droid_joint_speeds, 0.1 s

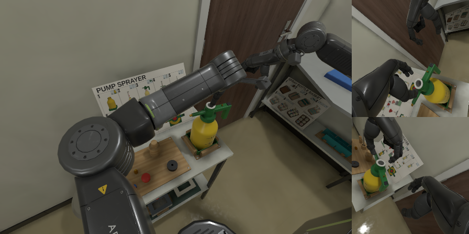R joints 87 70 -70 101 92 -69 0, 485 -329 298, 0 0 -100, 86 51 0, 55, tips 15 12 125, 24 82 126, 6 82 125, -10 40 66, -21 39 60. L joints 96 3 -83 87 63 -70 48, 481 -155 293, 9 0 -100, -77 63 -7, 44, tips 15 -18 124, 24 -77 125, 6 -77 125, -10 -41 62, -22 -39 56. Torso joints 342. Base. Camera 165 182 703, 55 -33 -76, -48 -88 3

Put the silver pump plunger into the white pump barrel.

[-0.01, -0.01, 0.00, -0.01, 0.00, 0.01, 0.00, 0.43, 0.000, 0.000, 0.000, 0.000, 0.000, 0.000, 0.000, 0.000, 0.000, 0.000, 0.000, 0.000, 0.000, 0.000, 0.000, 0.15, -0.01, 0.06, -0.07, 0.17, -0.05, -0.07, 0.55, 0.000, 0.000, 0.000, 0.000, 0.010, 0.000, 0.000, 0.000, 0.000, 0.000, 0.000, 0.000, 0.000, 0.000, 0.000, 0.003, 0.000, 0.000, 0.00]
